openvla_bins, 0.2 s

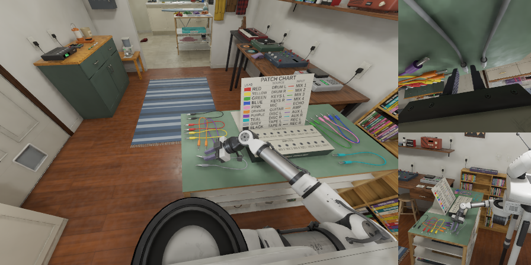R 39 115 665, -72 40 56, -10 74 -66, 27. Base. Camera 1358, 0 -66 -75

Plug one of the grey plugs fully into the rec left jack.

126 130 131 128 128 128 63 128 128 128
